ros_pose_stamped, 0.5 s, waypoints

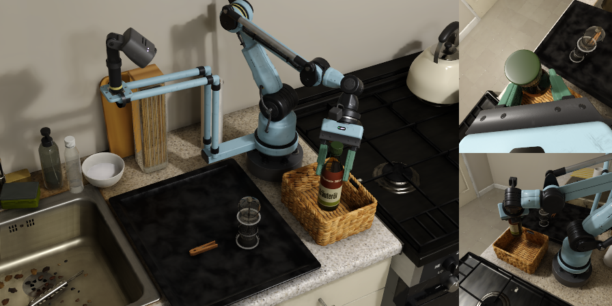R 277 -15 187, 47 -49 -74, -72 -70 0, 54. Camera 1357 -904 1383, -67 38 -64, 47 88 2
pose: {position: {x: 0.2770, y: -0.0149, z: 0.1868}, orientation: {x: 0.859, y: -0.362, z: 0.335, w: 0.142}}
gripper: {position: 0.0536}

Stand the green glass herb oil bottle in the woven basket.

pose: {position: {x: 0.2779, y: -0.0147, z: 0.1245}, orientation: {x: 0.859, y: -0.361, z: 0.335, w: 0.141}}
gripper: {position: 0.0436}
